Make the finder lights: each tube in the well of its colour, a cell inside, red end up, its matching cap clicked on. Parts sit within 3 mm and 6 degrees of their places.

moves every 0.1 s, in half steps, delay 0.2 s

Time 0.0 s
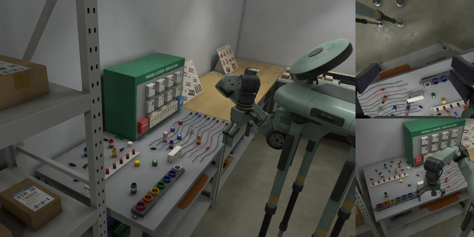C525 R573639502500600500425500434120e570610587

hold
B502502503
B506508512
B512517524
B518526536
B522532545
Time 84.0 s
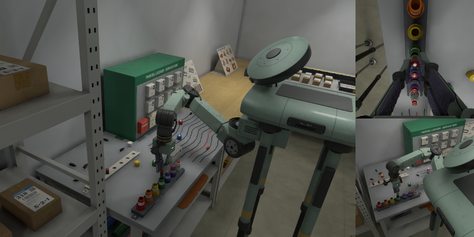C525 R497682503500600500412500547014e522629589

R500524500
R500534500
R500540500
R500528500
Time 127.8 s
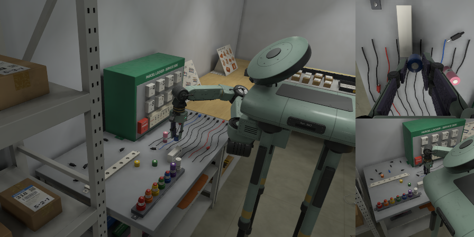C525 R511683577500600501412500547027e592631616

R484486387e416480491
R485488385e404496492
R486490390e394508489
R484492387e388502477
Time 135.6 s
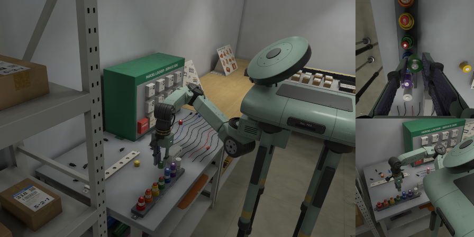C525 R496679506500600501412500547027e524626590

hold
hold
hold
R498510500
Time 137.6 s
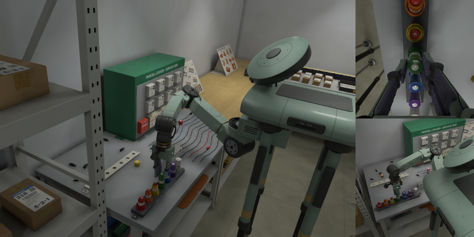C525 R497690503500600500412500547027e522630590

hold
hold
hold
hold
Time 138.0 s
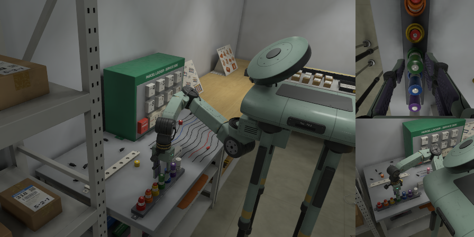C525 R497691503500600500412500547039e522630590

R500496500
R500476500
R497454506
R481452525
R463466548500500500506
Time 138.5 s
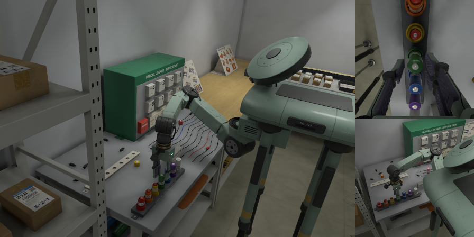C525 R497687503500600500412500547039e523628590

R447488567
R441506579
R438516582
R438522582
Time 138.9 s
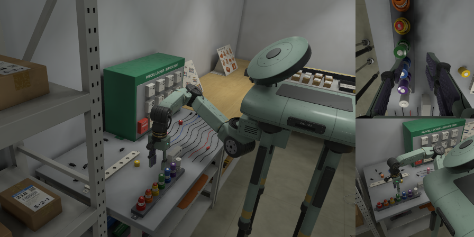C525 R488682514500600500412501547045e528631596

R436526582
R438532580
R441536577
R444540573
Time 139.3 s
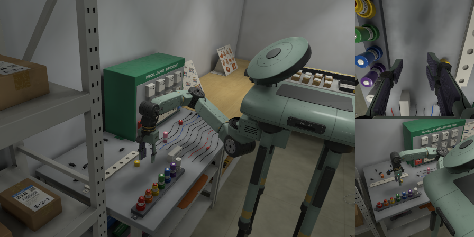C525 R475686532501600499412501548045e532637602

R455540559
R468538539
R484524519
hold
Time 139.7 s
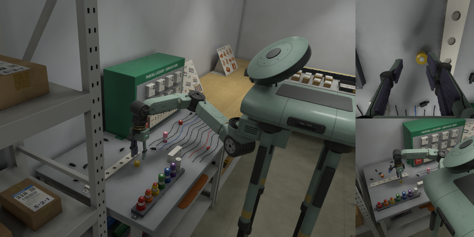C525 R464695546501600499412501548045e533642604

hold
hold
R500518498
R501536496
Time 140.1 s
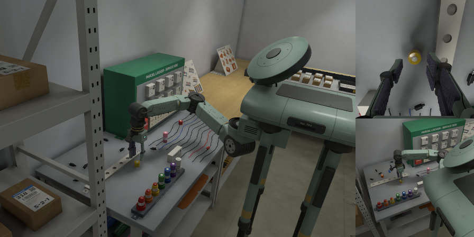C525 R463697547500600500412500547045e533643604

R500540498
R500528498500500500474
R500516500
R500508500
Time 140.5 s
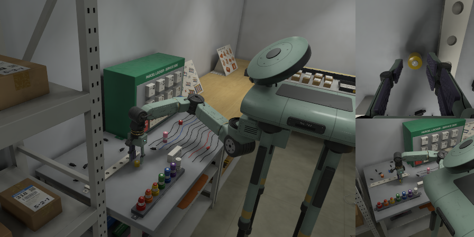C525 R463703547500600500412500547045e533646604

hold
hold
hold
hold
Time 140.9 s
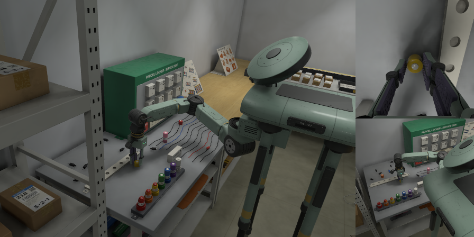C525 R463705547500600500412500547028e533646604

hold
R500480500e500498500
R503460496
R513446472
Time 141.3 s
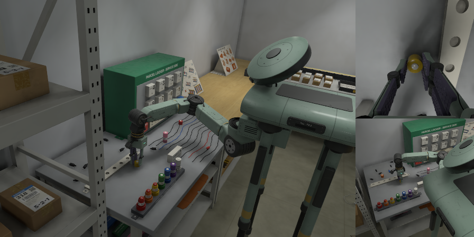C525 R463705547500600500412500547027e533646604

R527442442
R539446420
R545456411
R548464405
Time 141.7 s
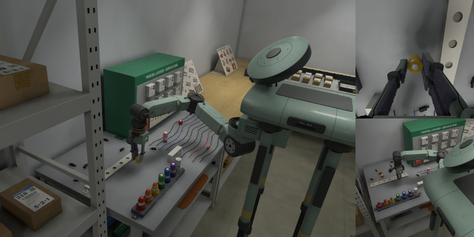C525 R467693539500600500412500548027e531640601

R548466403
R549470401
R549474401
R549480399
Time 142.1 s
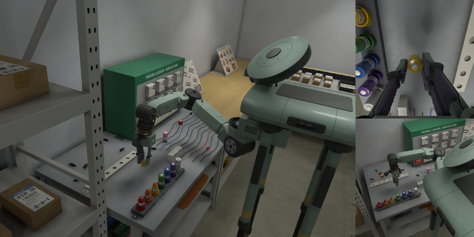C525 R477685518500600500412500547027e524633593

R546484403
R541500420
R529512442
R516512466
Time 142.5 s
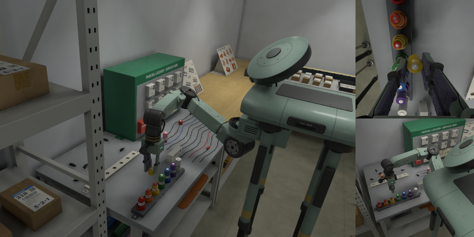C525 R488681497500600501412500547027e516627581

hold
hold
hold
hold
